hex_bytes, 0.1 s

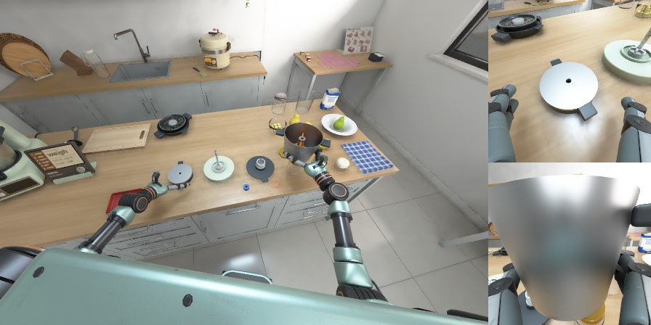R 254 536 491, -32 0 95, 95 0 32, 126, tips 0 -75 145, 12 69 147, -12 66 147. L -360 699 435, 19 58 79, 96 7 -28, 126, tips 0 85 140, 12 -84 141, -12 -84 141. Base. Head 8 52. Camera 763, 0 79 61, 100 0 0

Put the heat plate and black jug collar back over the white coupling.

8008008008008008001FA80080080080080080080080080080380284C800800800000800800800800800800800800800800800800800800
